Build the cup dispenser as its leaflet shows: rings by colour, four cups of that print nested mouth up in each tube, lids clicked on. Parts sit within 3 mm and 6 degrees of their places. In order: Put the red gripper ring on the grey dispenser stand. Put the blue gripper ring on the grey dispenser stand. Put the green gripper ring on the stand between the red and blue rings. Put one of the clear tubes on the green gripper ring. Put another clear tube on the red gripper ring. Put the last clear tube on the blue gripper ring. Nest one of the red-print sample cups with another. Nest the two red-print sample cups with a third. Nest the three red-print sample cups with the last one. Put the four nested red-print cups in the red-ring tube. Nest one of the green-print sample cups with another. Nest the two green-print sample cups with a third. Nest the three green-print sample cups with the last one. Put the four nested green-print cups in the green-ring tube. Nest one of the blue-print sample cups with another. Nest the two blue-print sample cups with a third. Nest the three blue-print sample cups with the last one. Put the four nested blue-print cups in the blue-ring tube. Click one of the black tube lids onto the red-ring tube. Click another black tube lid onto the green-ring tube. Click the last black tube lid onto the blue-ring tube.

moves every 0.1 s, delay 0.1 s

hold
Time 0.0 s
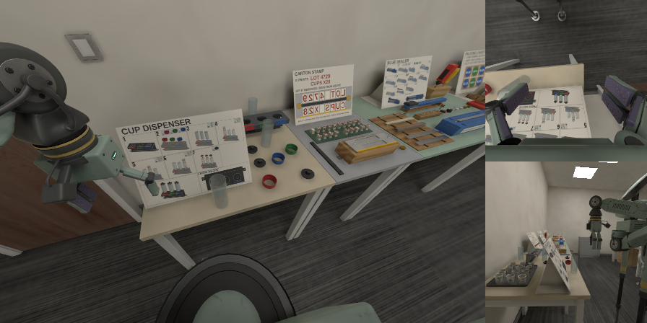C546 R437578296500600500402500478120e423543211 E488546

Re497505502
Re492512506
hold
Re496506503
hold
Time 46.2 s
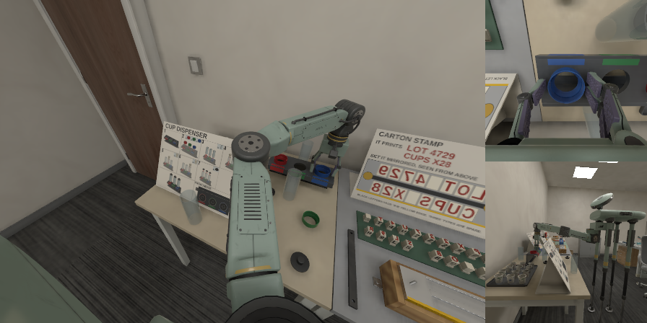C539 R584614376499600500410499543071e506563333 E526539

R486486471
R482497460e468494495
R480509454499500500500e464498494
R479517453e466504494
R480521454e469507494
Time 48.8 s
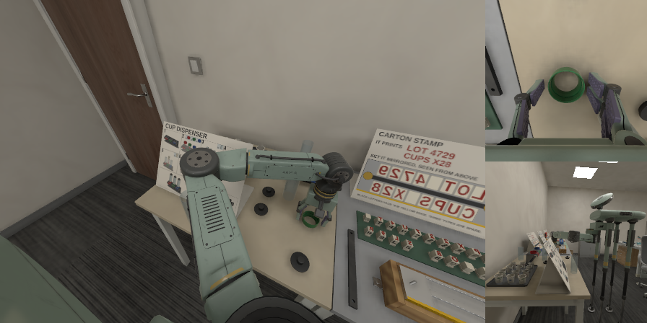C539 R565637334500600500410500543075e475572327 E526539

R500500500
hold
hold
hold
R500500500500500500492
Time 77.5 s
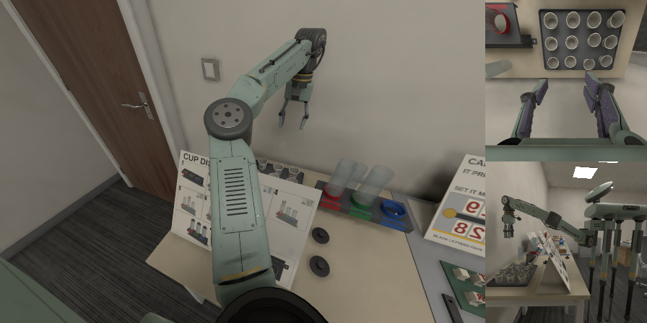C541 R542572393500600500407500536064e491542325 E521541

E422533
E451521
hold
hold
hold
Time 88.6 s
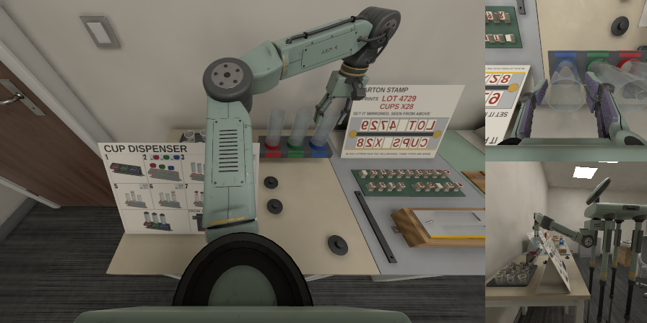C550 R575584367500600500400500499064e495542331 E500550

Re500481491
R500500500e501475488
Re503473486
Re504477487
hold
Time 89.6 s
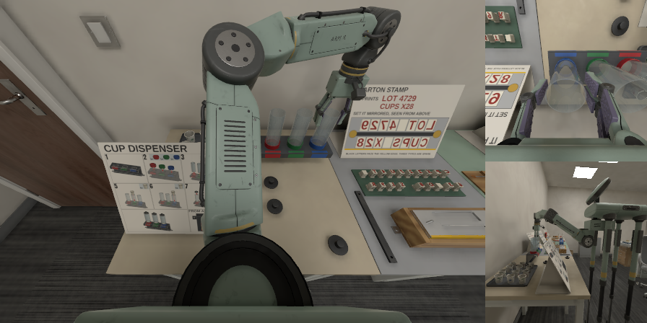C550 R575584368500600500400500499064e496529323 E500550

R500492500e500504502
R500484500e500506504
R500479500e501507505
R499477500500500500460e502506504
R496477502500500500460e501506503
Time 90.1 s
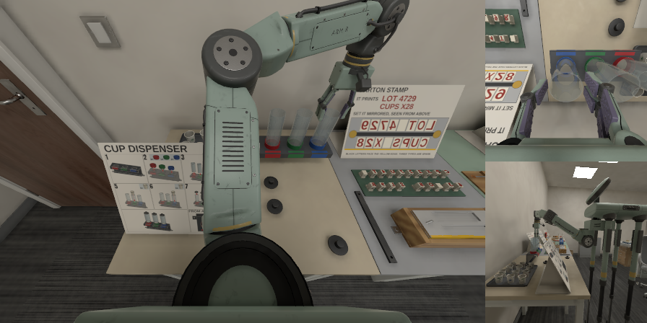C550 R575577368500600500400500499064e496531325 E500550

R490478504500500500460e497507504
R476484509500500499460e485513506
R462489515500500498466
R453494518500500498500
R451497519500500498500
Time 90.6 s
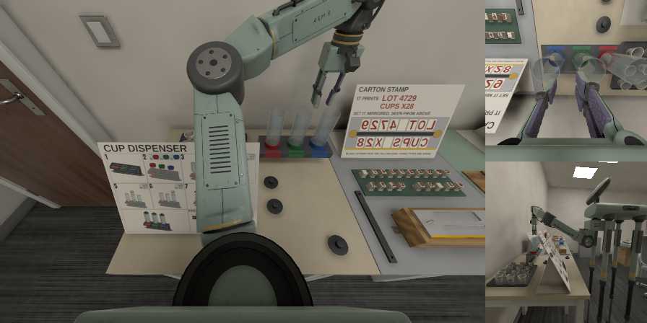C550 R562568372502600500400502499029e490535326 E500550

R450501519499500498500
R451505519499500498500e468506494
R453510518500500498500e468507493
R454515518500500498500e469511493
R456521517500500498500e471514494
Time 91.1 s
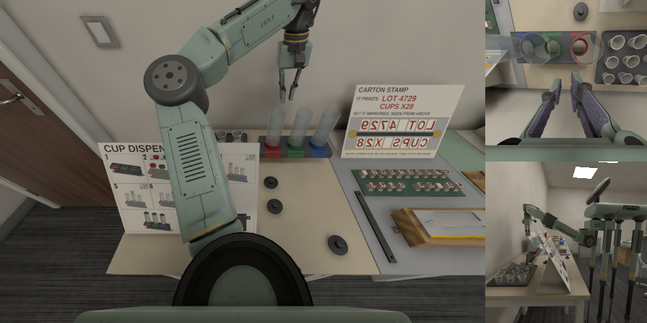C550 R536571382507600500400507500017e472539324 E500550

R456525517500500498500
R457526516500500498500e474515493
R458525517e477512491
R457526517500500499500e480513493
R456527517500500498500e480516493
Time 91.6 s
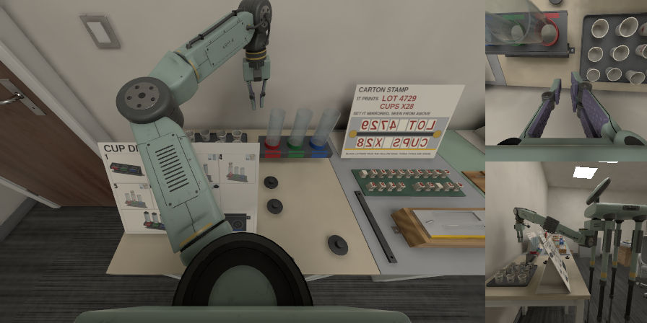C550 R512584391511599500401511500017e457547320 E500550

R457527517500500498500e482517493
R458526516501500498500e484517495
R466525513e488516497
R472525510500499499500e491515498
R484521506e495511500
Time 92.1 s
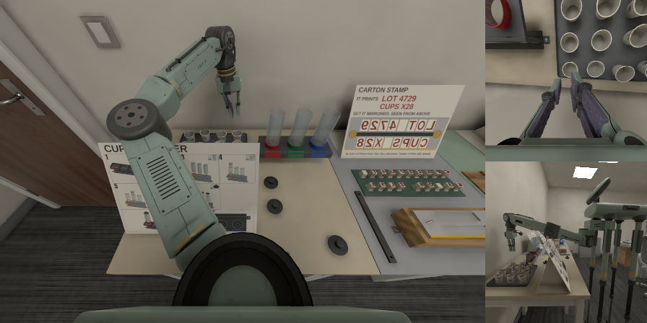C550 R491598399514599500401514500017e449556317 E500550

R493515503
R499507501
R500503500
hold
R500500500
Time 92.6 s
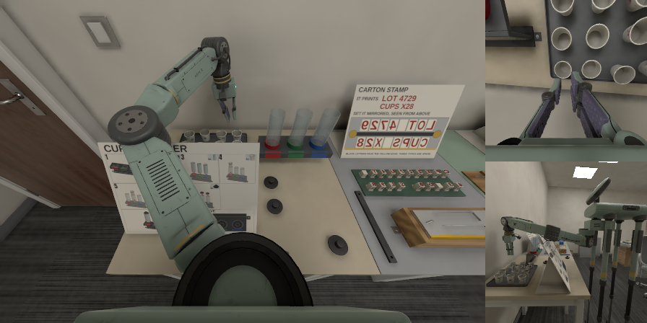C550 R488604400515599500401515499017e447560317 E500550

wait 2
Re500492497
Re502480495
Re504472493
Re507469494
Re509470494
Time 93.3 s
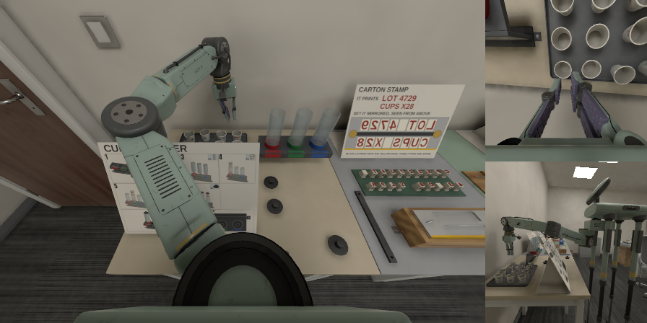C550 R488604400515599500401515499017e448552316 E500550

Re512471495
Re513473495
Re515474496
R500500500e516476497
Re513483498
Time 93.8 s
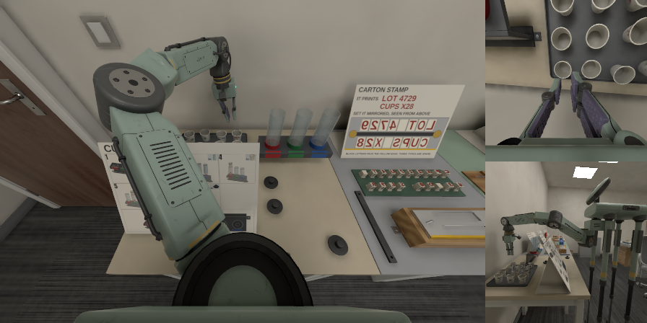C550 R488604400515599500401515499017e454537313 E500550

hold
hold
hold
R500510500
R500520499e489515503
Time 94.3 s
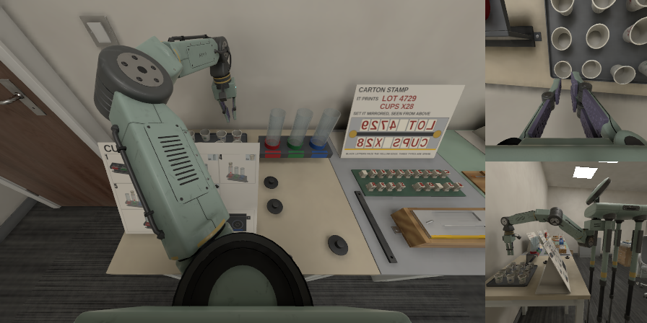C550 R488604400515599500401515499017e458533313 E500550

R500530499e483525504
R500533499e483529504
R500533499e485530504
R500529499e487529504
R500523500
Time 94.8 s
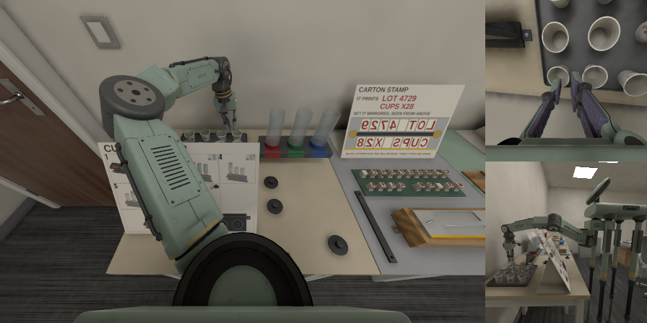C550 R488618400515599500401515499017e451545315 E500550

R499514500
R500506500
hold
hold
R500500500500500500483
hold
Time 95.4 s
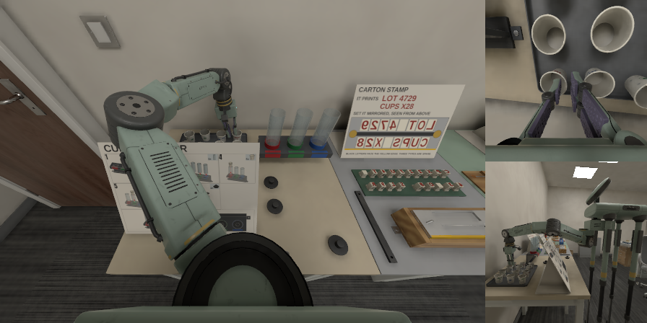C550 R488625400515599500401515499017e448551316 E500550

hold
hold
hold
hold
hold
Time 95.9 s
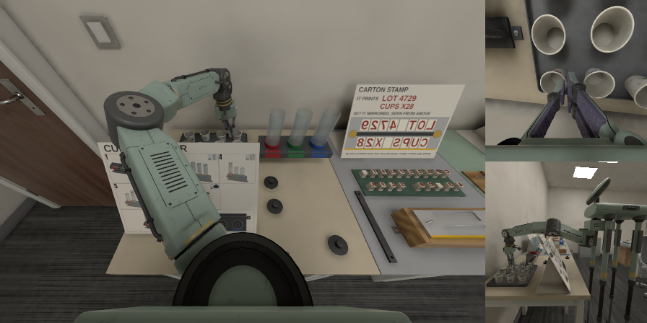C550 R488625400515599500401515499003e448551316 E500550

hold
hold
hold
R498489499500502500500
R496478498500504500500
R489470495500509500500
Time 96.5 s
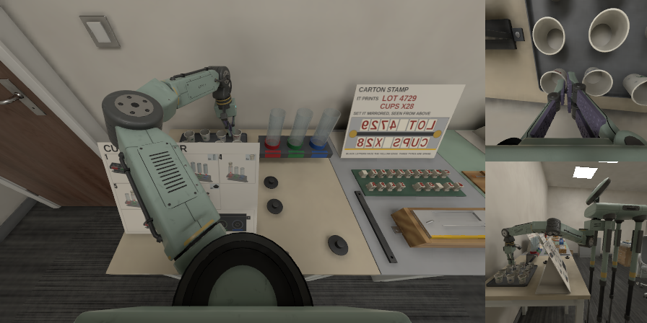C550 R487622399515599500401515501002e448550315 E500550

R483469492500515500500e491499492
R479474491500518500500
R479484491499518500500
R479490491499518500500
R479494491500518500500
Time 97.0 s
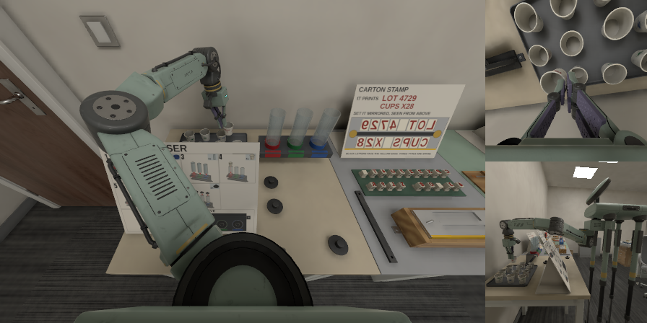C550 R478609395514599496405515529002e444549311 E500550

R478496491500518500500
R478498491500518500500e493500494
R479499491500518500500e493500494
R479498491500517501500e494499494
R479499491500517501500
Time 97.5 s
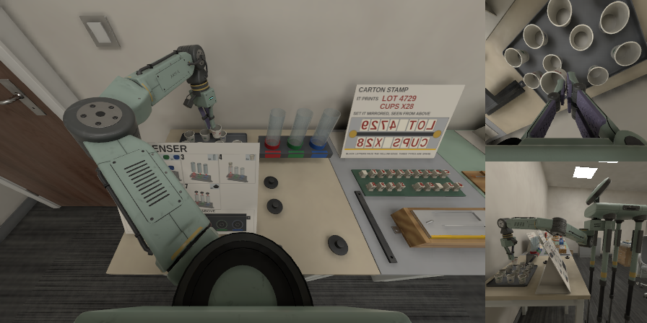C550 R466608390512599491421515559002e440550307 E500550

R479500491499518500500
R479501491499518500500
R479502491500517500500
R481505491500517500500
R483509492500515500500e494502494
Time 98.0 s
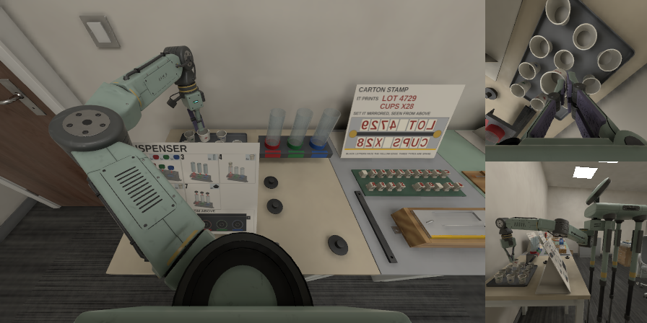C550 R455608385509599488444515581002e436551304 E500550

R488511495500510500500
R492510497500506500500
R496507499500503501500
hold
R501500500500500500500
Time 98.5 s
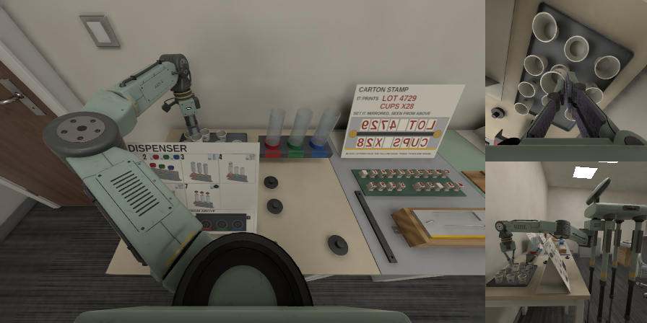C550 R450612383506599487456515589002e433553301 E500550

hold
R500500500
hold
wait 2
Re504487499
Re509475499
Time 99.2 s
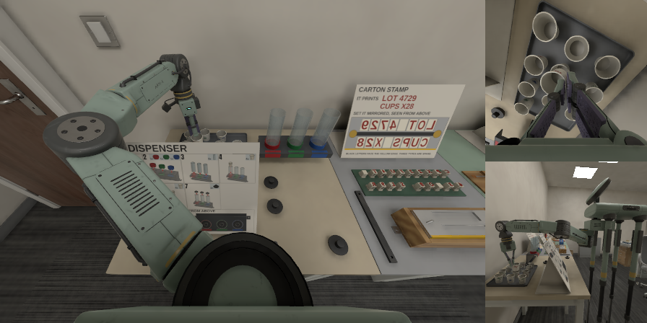C550 R450612383507599487456515589002e433553302 E500550

Re512473500
Re514473500
R500500500e516474501
Re517476502
Re518478503
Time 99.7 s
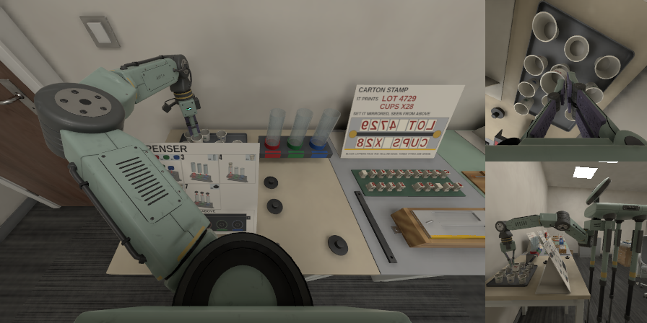C550 R450613383506599486456515589002e440540302 E500550

Re516482503
hold
hold
hold
R499506500
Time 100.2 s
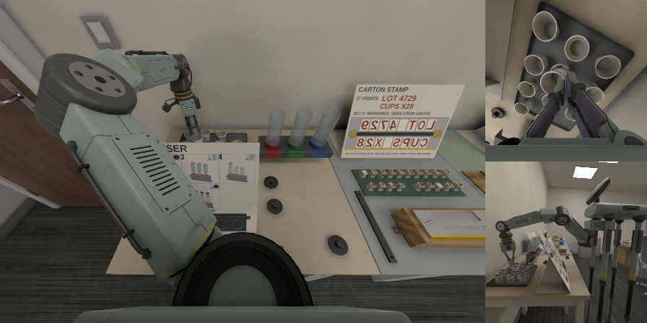C550 R450613383507599487456515589002e446533303 E500550

R499513500e491512501
R499518500e487518500
R499519500e488518500
R500516500e490516501
R500510500500500500511e493510500
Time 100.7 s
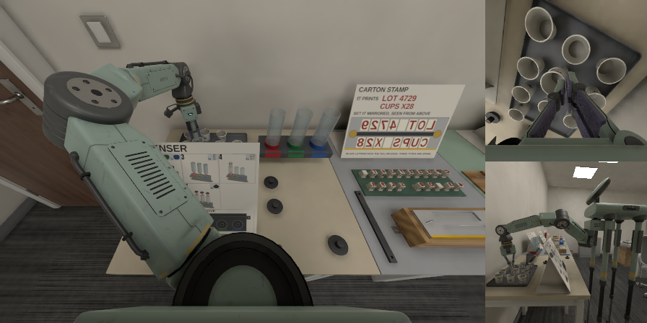C550 R450619383506599486456515589002e442539303 E500550

R500505500e497505500
hold
hold
R500500500
R500504500
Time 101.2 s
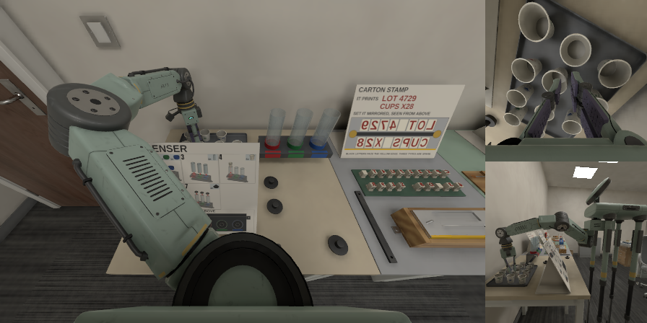C550 R450622383506599486456515589017e440542303 E500550

R500507500e495508499
R500508500e494510499
R500506499e494509499
R500503499
hold
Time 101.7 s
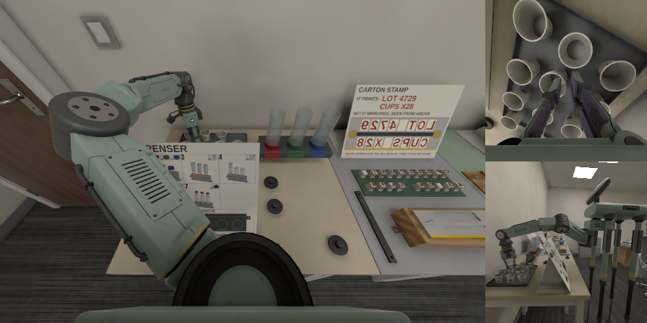C550 R450625383506599486456515589017e438545303 E500550

hold
R500500500500500500483
hold
hold
hold
hold
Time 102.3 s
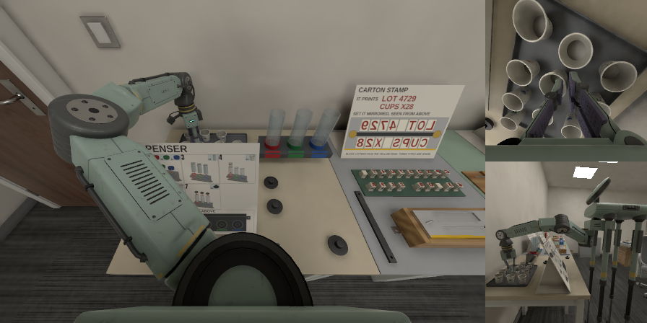C550 R449626383506599486456515589006e438546303 E500550

hold
R500494499
R500483498e497499495
R502471492e491499488
R504462482e484499479
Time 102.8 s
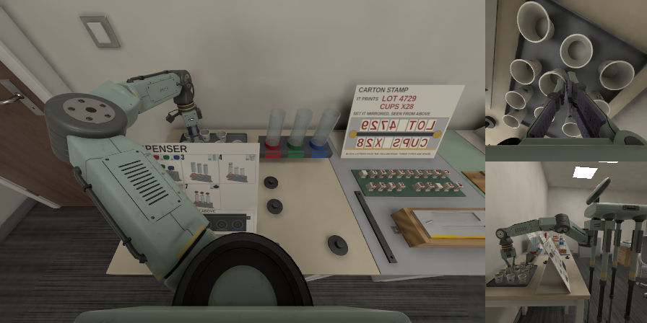C550 R450622382506599486456515589003e437545302 E500550

R504468473e480502474
R505483467e479506472
R504499472e484505477
R503508482
R502509492
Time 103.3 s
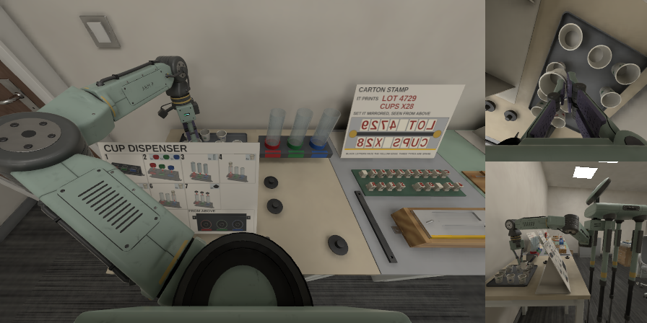C550 R452610369506599487456514589003e428546289 E500550

R501505497
hold
hold
hold
hold
R500507500
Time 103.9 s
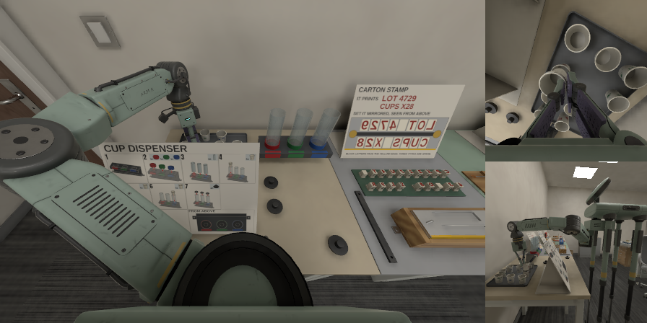C550 R453612367507599486456515589003e427547288 E500550

R500514501
R500519501
R500520500
R500516500
R500510500500500500511e499502499
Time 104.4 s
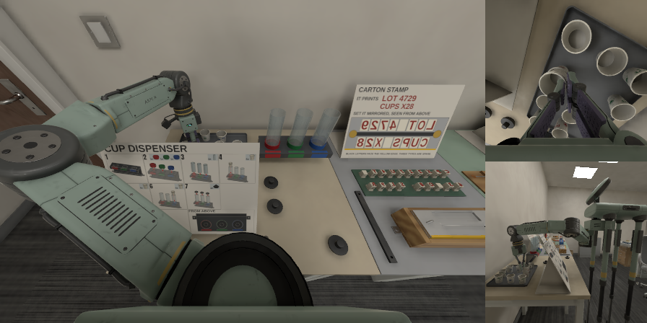C550 R452620367507599486456515589003e426551288 E500550

R500505500
hold
hold
R500500500
R500504500
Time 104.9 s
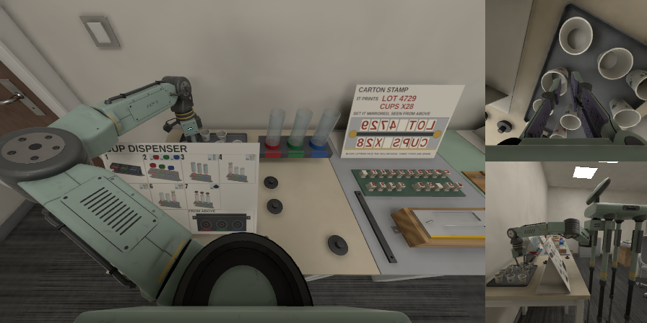C550 R452622367507599486456515589017e426551289 E500550

R500507500
R500508499
R499506499
hold
hold
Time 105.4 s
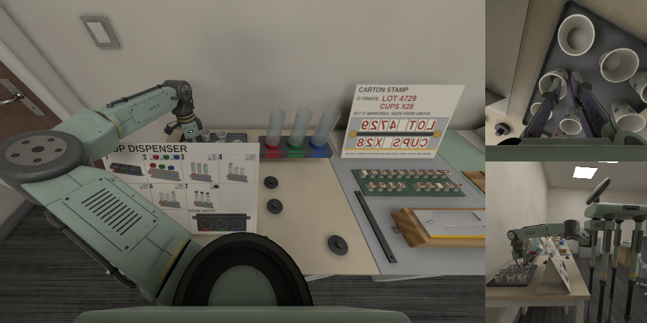C550 R452625367507599486456515589017e425553289 E500550

R500500500501500500483
hold
R500500500500500500500
hold
hold
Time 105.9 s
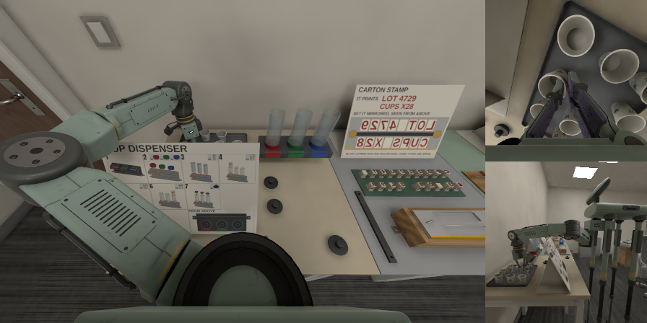C550 R452626367507599487456515589004e425553288 E500550

hold
hold
hold
R500499501
R501491501
R504481502
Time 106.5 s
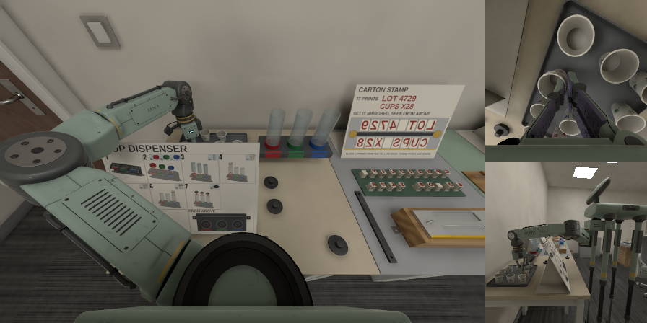C550 R452626367507599487456515589003e425553288 E500550

R512470505e509483505
R521464510e513483511
R531469514e512499519
R538479518e515504525
R542490520e520501529
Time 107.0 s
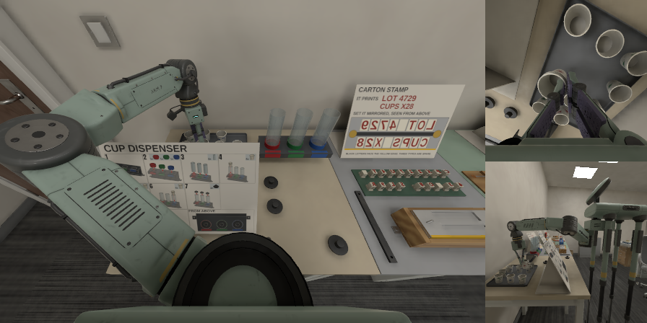C550 R461610371506599487456515589003e429548293 E500550

R543496521e522501529
R545499521e524501529
R543501520e525502527
R534505516e520504521
R525510512e514506515
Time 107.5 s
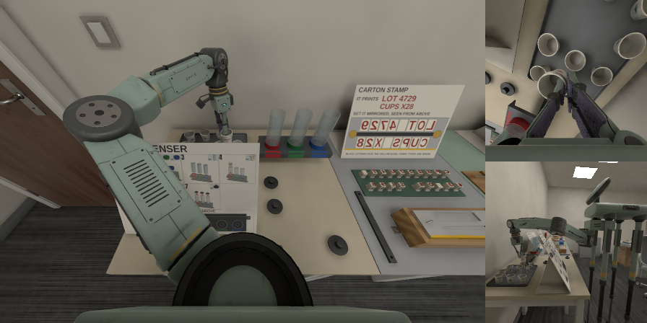C550 R484608382506599486456515589003e442549309 E500550

R516512508
R508511504
R503506501
R501502500
hold
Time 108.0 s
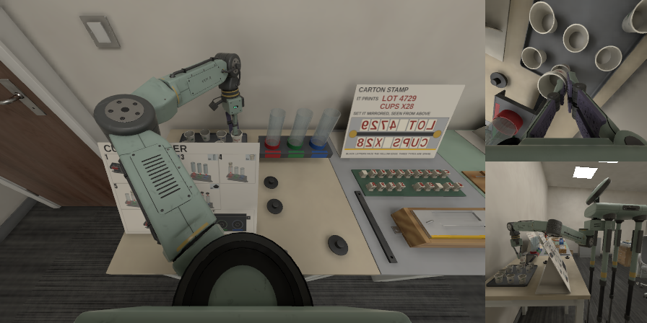C550 R492613386507599486456515589003e446552314 E500550

hold
hold
R500506501
R500513501
R500518501
R500519500
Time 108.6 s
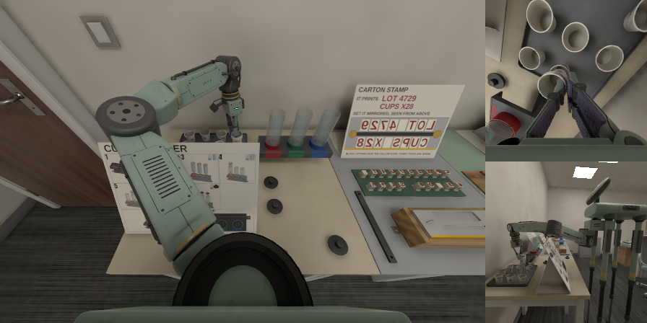C550 R492615386506599487456515589003e446553315 E500550

R499515500e499505501
R499510500500500500511e500500500
Re500500500
hold
R500500500
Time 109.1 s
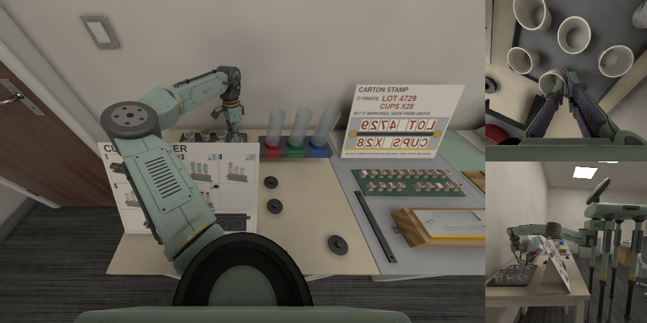C550 R492622386507599486456515589010e446556315 E500550

R500501500
R499504500
R498507500500500500483
R498505500
hold
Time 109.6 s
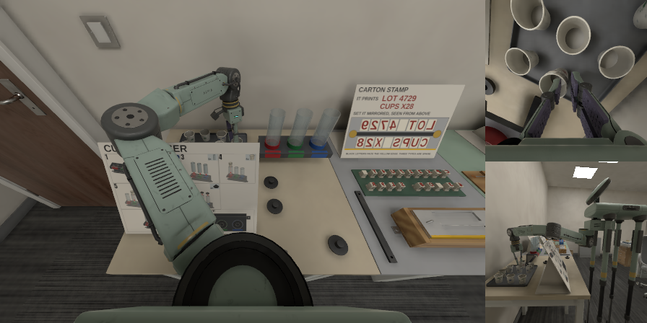C550 R491624387507599486456515589017e445557315 E500550

R500500500
hold
hold
hold
hold
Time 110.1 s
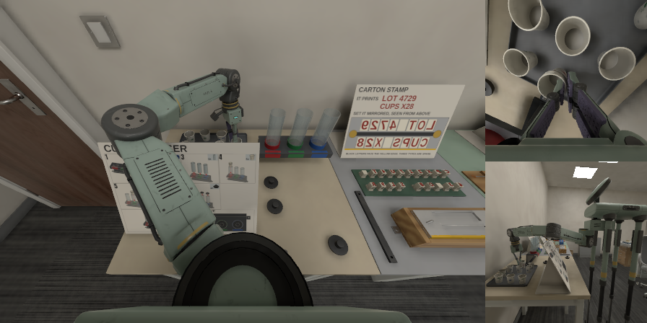C550 R491624387507599486456515589004e445557315 E500550

hold
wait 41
R500498500
R501489499500499500500
R503477498500497500500
R507464496500494500500e503480495
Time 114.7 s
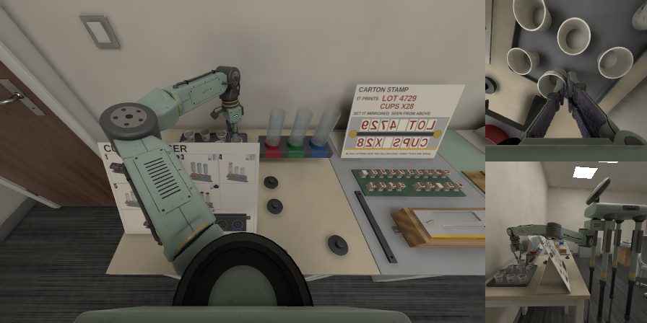C550 R491621386507599487455515588004e445556315 E500550

R511454494500490500500e505474494
R514450491500486500500e505472492
R517449490500484500500e504479494
R517452489499484500500e504486496
R517451489499483500500e506485496
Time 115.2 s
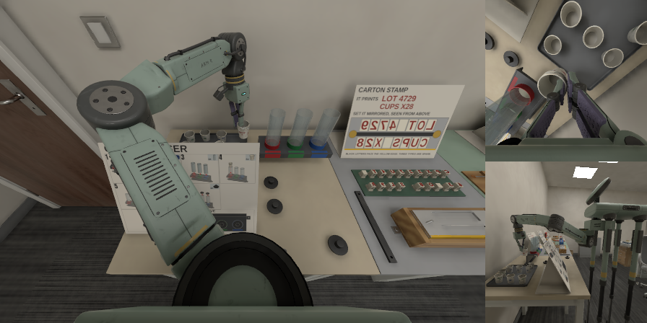C550 R499596382509599489436514576004e447545311 E500550

R516451490499483500500e507488498
R517452490500483500500
R517454490500483500500e509487499
R516459491500485500500e509490501
R514468492499487499500
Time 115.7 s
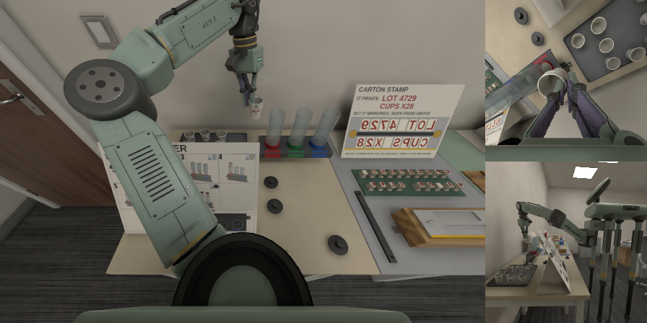C550 R508570377512599493416514552004e451536310 E500550

R513476492499487499500
R514481491500486500500e505493498
R516485490500484500500e503498501
R518490490500483500500e501502502
R517495490500483500500e500504503
